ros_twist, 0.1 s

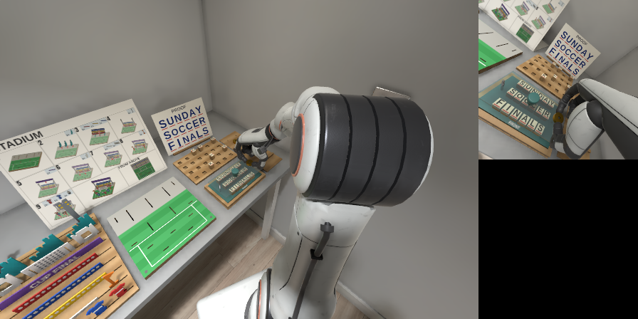R 538 -139 42, -1 0 -100, 92 40 -1, 9, tips 21 45 155, 28 87 157, 9 63 99, -14 58 89, -30 58 79. Camera 17 124 637, 66 -27 -70, -38 -92 0

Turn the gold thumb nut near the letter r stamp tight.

twist: {linear: {x: 0.000, y: 0.000, z: 0.000}, angular: {x: 0.00, y: 0.00, z: 0.00}}
gripper: {position: 0.000}
thumb: {thumb_x: -0.009, thumb_y: -0.040, thumb_z: 0.011}
index: {index_x: -0.012, index_y: 0.034, index_z: 0.011}
middle: {middle_x: 0.000, middle_y: 0.000, middle_z: 0.000}
ring: {ring_x: 0.000, ring_y: 0.000, ring_z: 0.000}
little: {little_x: 0.000, little_y: 0.000, little_z: 0.000}
